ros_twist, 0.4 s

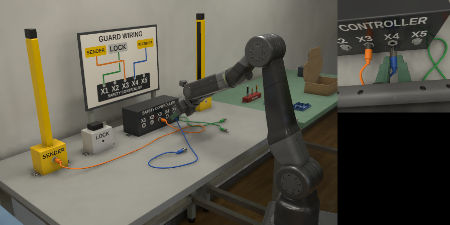R 626 -267 53, 70 -22 -68, -30 -95 0, 12. Base. Camera 4 1111 569, 41 -86 -31, -91 -42 -3

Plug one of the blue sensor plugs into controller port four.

twist: {linear: {x: 0.031, y: -0.011, z: 0.001}, angular: {x: -0.01, y: -0.01, z: 0.00}}
gripper: {position: 0.000}
cmd_vel: {linear: {x: 0.000, y: 0.000}, angular: {z: 0.000}}
